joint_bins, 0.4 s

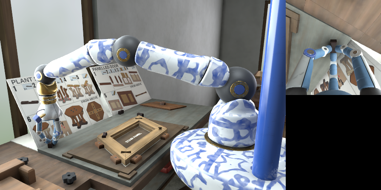R joints -27 67 -11 45 11 69 16, 647 248 839, 0 0 -100, 100 5 0, 8, tips 0 -12 146, 11 7 147, -10 6 146. Torso joints 514. Base. Camera -128 702 1209, 59 -78 -23, -80 -60 -1

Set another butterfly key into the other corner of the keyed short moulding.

125 101 130 157 123 124 112 0 128 128 128 128 128 128 128 128 128 128 128 128 128
